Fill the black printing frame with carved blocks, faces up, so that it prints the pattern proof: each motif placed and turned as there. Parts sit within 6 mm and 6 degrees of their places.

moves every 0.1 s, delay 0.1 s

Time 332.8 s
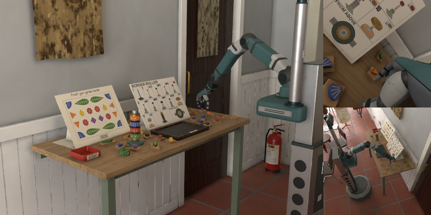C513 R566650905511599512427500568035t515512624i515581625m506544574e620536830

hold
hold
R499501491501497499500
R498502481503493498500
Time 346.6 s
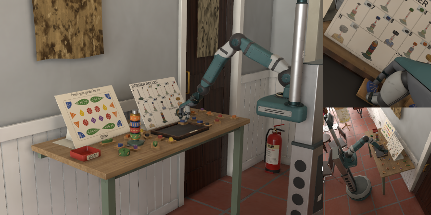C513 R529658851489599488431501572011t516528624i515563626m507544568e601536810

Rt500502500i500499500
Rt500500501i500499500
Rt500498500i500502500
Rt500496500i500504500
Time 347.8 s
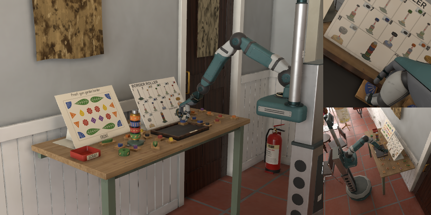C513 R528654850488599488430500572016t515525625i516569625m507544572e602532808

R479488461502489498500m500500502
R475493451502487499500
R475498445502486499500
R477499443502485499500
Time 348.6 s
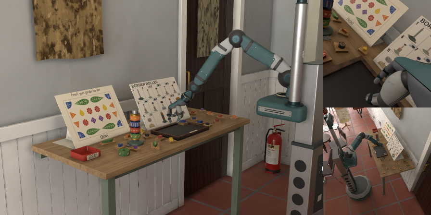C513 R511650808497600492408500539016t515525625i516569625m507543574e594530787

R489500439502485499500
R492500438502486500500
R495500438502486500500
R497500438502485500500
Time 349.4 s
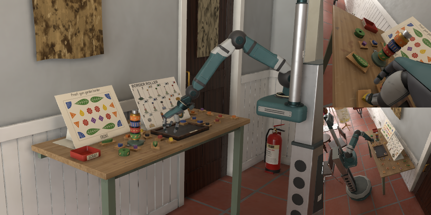C513 R506650761500600499400500499016t515525625i516569625m507543574e592530767

R502500479500496500500
hold
hold
R500499499
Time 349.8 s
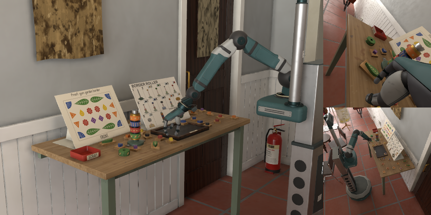C513 R507650752500600500400500491016t515525625i516569625m507543574e592530763

hold
hold
B501500500
B508500500
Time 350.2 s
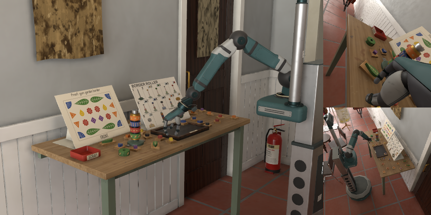C513 R507650751500600500400500491016t515525625i516569625m507543574e592530763

B520500500
B534500500
B545500500
B554500500
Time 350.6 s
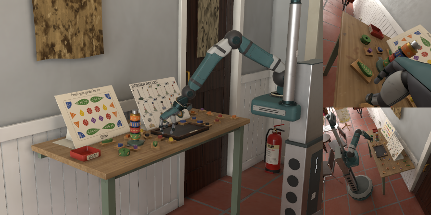C513 R499650759500600500400500491016t515525625i516569625m507543574e586530769

B558500499
B559500499
B555500500
B548500500
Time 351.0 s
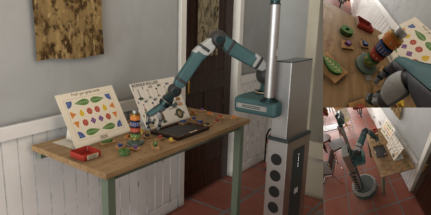C513 R481650777500600500400500491016t515525625i516569625m507543574e568530786

B538500500
B526500500
B511500500
R502499499
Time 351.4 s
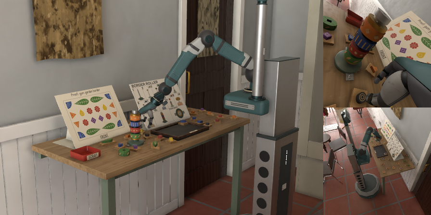C513 R470650788500600500400500491016t515525625i516569625m507543574e556530799

hold
hold
hold
hold
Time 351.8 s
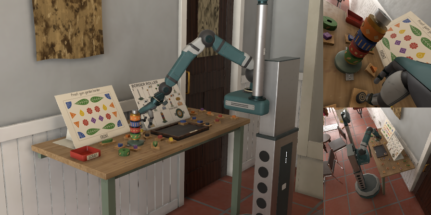C513 R471650787500600500400500491016t515525625i516569625m507543574e556530798

hold
R494500499
R485500498
R475500497
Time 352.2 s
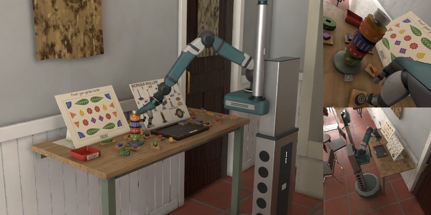C513 R468650787500600500400500491016t515525625i516569625m507543574e555532798

R468499495
R465499495
R466499495
R473500496
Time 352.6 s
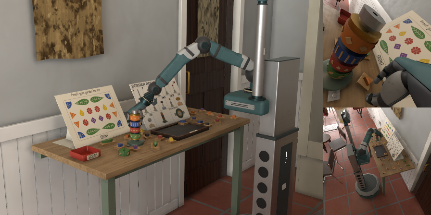C513 R453650785500600500400500491016t515525625i516569625m507543574e549542798

R482500497
R491499499
hold
hold
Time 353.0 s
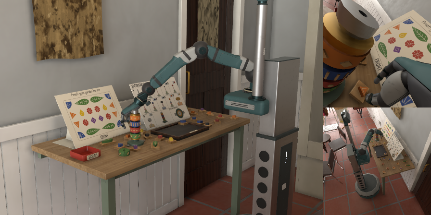C513 R448650784500600500400500491016t515525625i516569625m507543574e548546797

hold
R500504498500499500500t500488500i499512501
R499508496t500487500
R498512495500499500500i500510500
R499515495
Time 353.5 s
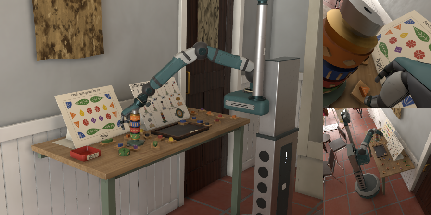C513 R448652783500600500400500490029t515517625i515578626m507543574e547547797

R500515497
R500513498
R500512499
R500511500
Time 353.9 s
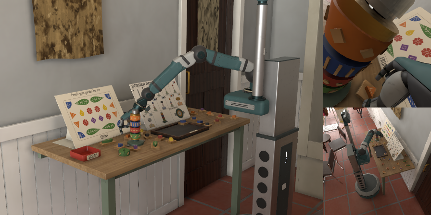C513 R447658782500600500401500490035t515512625i515581625m507543574e545552796

R500509500
R500507500
R500506500
R500505500
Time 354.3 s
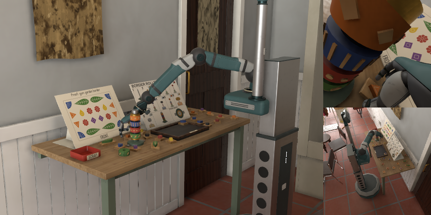C513 R447662781500600500401500490035t515512625i515581625m507543574e544555796

R500505500
R500504500
hold
hold
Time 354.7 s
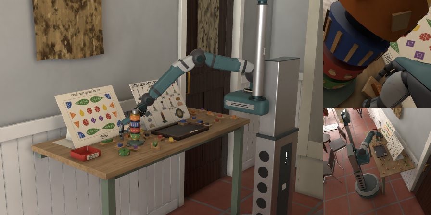C513 R447664781500600500401500490035t515512625i515581625m507543574e544557796

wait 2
Rt500506500i500495500
hold
Rt500506500i500495500
Rt500505500i500495500
Rt500504500i500495500
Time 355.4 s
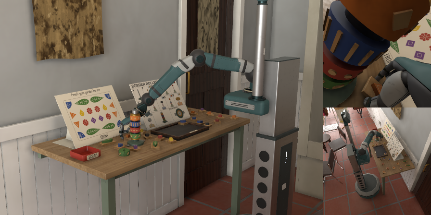C513 R447664781500600500401500490027t515518625i515576625m507543574e544557796

Rt500500499i500499500
Rt500504499i500496499
Rt501507499i501494499m500500497
R500498501
R501490501i500494499m500500497
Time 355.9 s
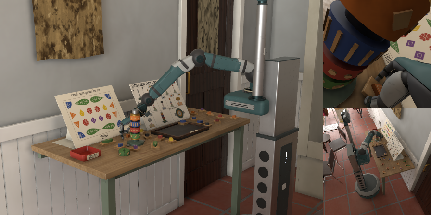C513 R447664781500600500401500490024t515520624i515574625m507544572e544556796

R504480501500500501500t500506499i500493499m500500497
R515472505500500503500m500500497
R529470509500500504500m500500497
R546479510500500503500
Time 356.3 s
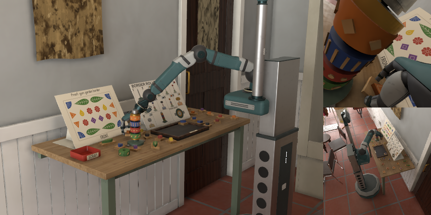C513 R452655783497600500401497490024t515520624i515574625m507544568e549543797

R558491509m500500497
R562497509500500500500
R563500508
R564501508
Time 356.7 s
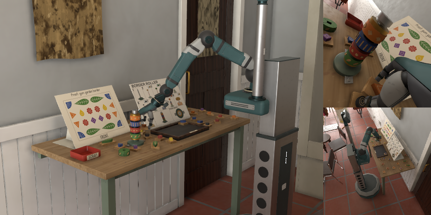C513 R476651787493600500401493490024t515520624i515574625m507544565e559526798

R564501508
R563501509500500499500
R562501511500501499500
R558501520500504499500
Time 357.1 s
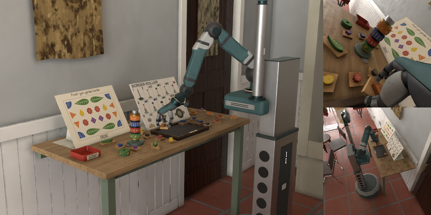C513 R504651790493600500401493490024t515520624i515574625m507544565e567517800

R550501532500507498500
R533502546500512498500
R517502557500516498500
R509502564500518498500
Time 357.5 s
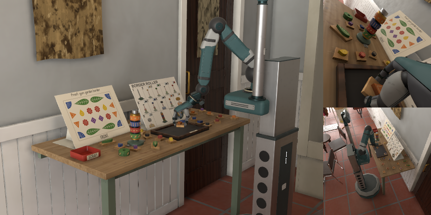C513 R522651805495600500400495504024t515520624i515574625m507544565e571514809

R507501566500518498500
R509501566500518498500
R513501567500518498500
R518501566500518498500
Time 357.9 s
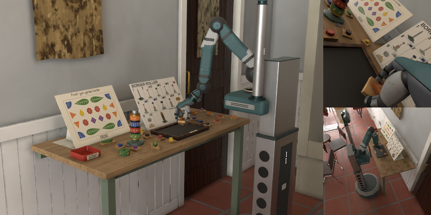C513 R526652832497600500405497531024t515520624i515574625m507544565e574513823

R522501565500518499500
R526501563500518499500
R531501562500518499500
R536501559500518499500
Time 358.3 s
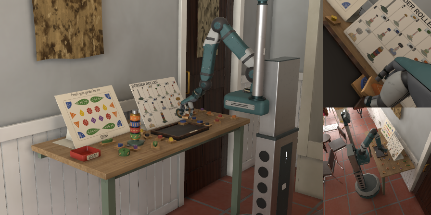C513 R536652858499600500417499555024t515520624i515574625m507544565e580514836

R539501556500518499500
R543501553501517499500
R547500550501517499500
R551500546501518500500
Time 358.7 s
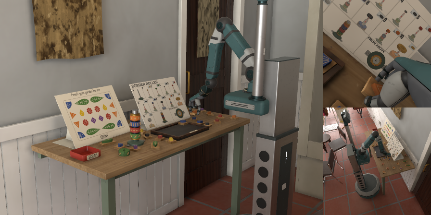C513 R550652877500600499431500573024t515520624i515574625m507544565e587514845

R554500543501518500500
R556501540500518499500
R558501536500518499500t499507499m500501499
R561500531501518499500
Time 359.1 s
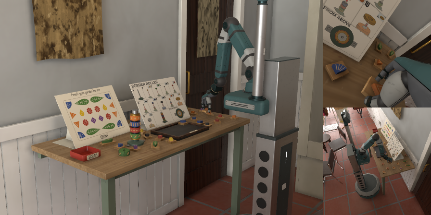C513 R575652896499600499456500590024t515520624i515574625m507544565e602514855

R562500527501517499500
R561500523500516499500
R556501518500515499500
R545500512500512499500
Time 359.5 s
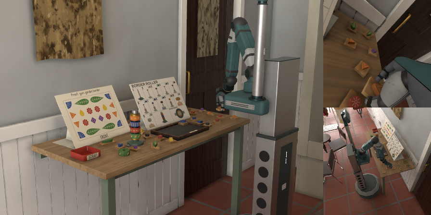C513 R597652905499600499477500597024t514520624i515574625m507545564e612514859

R532500507500508499500
R518500504501504499500
hold
hold
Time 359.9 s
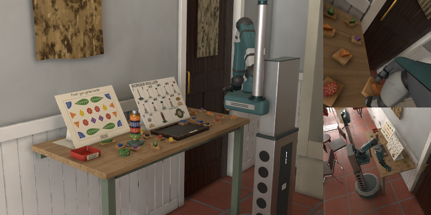C513 R610652908500600500489500599024t514520624i515574625m507545564e619514860

hold
hold
hold
B496500500
B484500500
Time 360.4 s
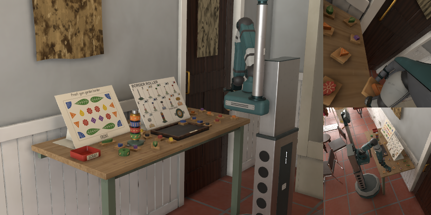C513 R611652909500600500489500599024t514520624i515574625m507545564e620514860

B468500500
B456500499
B451500499
B455500500
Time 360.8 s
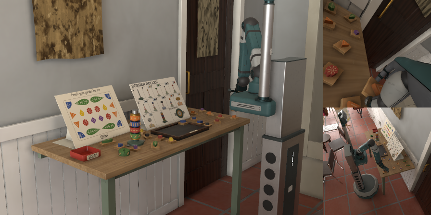C513 R620652900500600500489500599024t514520624i515574625m507545564e629514851

Rt501506499 B465500500
B481500500
B495500501
B501500506
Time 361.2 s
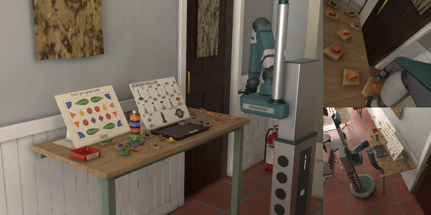C513 R631652889500600500489500599025t514520624i515574625m507545564e639514841

B501500513
B500500521
B500500527
B500500533
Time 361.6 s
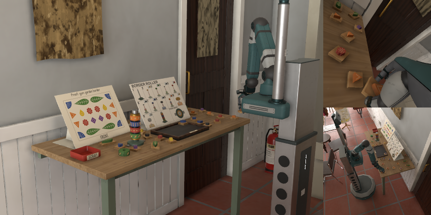C513 R625652888500600500485500599025t514520624i515574625m507545564e636514840

R499500500 B500500539
B500500545
B500500550
B500500555
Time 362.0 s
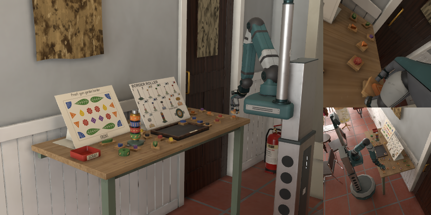C513 R613652884500600500474500597025t514520624i515574625m507545564e629514838

R499500500 B500500560
R499500500500500500500 B500500564
B500500568
B500500572
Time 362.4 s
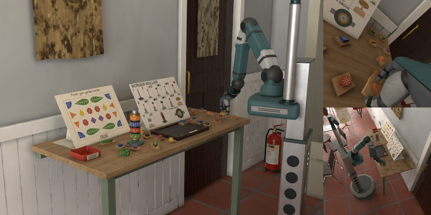C513 R591652873500600500455500589025t514520624i515574625m507545564e616514830

B500500575
B500500578
B500500581
B500500582
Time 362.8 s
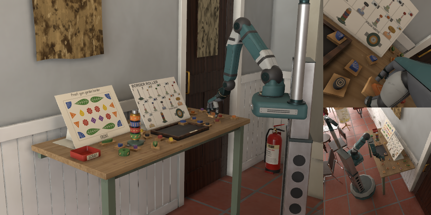C513 R570652855500600500435500576025t514520624i515574625m507545564e604514819

R500500499 B500500583
B500500584
B500500584
B500500583
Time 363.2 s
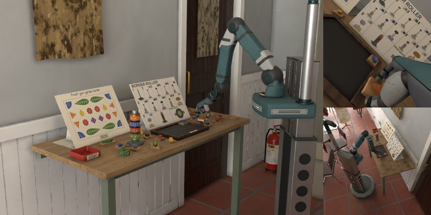C513 R555652834500600500420500560025t514520624i515574625m507545564e596514808

B500500583
B500500582
B500500580
B500500577
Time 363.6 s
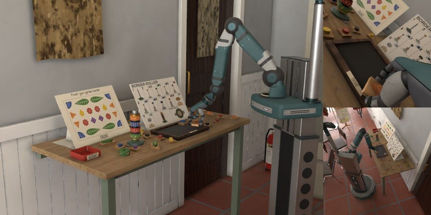C513 R542652803500600500406500535025t514520624i515574625m507545564e589514788

B500500574
B500500570
Rt502507499 B500500567
B500500563
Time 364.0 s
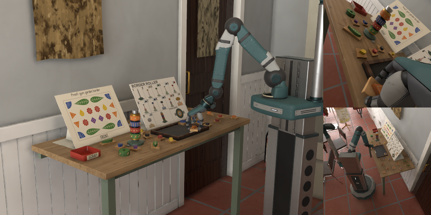C513 R539652777500600500401500513025t514520624i515574625m507545564e588514773

R500500500 B500500558
B500500553
B500500547
B500500542
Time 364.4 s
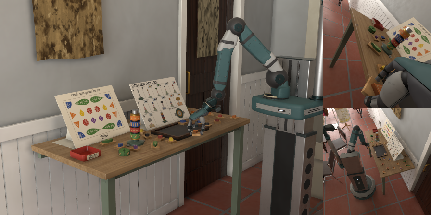C513 R540652757500600500400500496024t516520624i515574625m507545564e589514762

B500500536
R500500501 B500500530
B500500523
Rt499506499 B500500517
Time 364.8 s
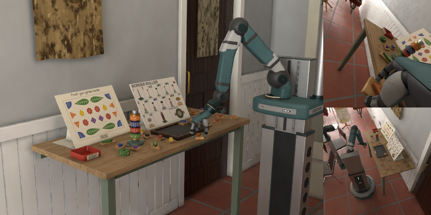C513 R542652746500600500401500487024t516520624i515574625m507545564e590514757

B500500510
B500500504
hold
hold
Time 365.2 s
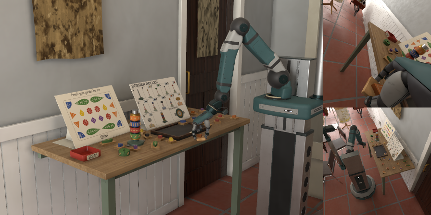C513 R543653742500600500401500483025t515520624i515574625m507545564e591514754

R492499498
R482498496
R470499493
R459499491
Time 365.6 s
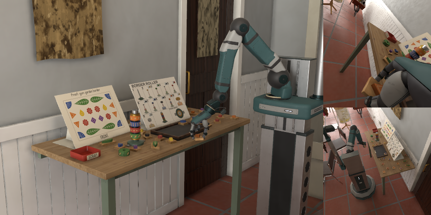C513 R540652742500600500401500483025t515520624i515574625m507545564e590515754

R450499489
R446499488500499500500
R444500488
R443500488
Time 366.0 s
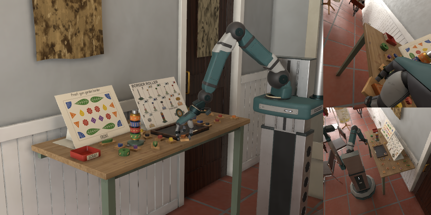C513 R516652737501600500402501482025t515520624i515574625m507545564e583523752

R444499488
R444499488
R444500487
R444500487
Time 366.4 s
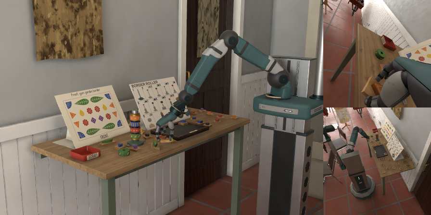C513 R491652732501600500402501482025t515520624i515574625m507545564e574535751

R448500489
R455499490
R466499492
R477500495
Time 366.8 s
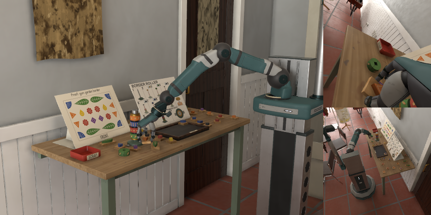C513 R471652728501600500402501482025t515520624i515574625m507545564e568547749

R488500497
hold
hold
R500500500500500501500
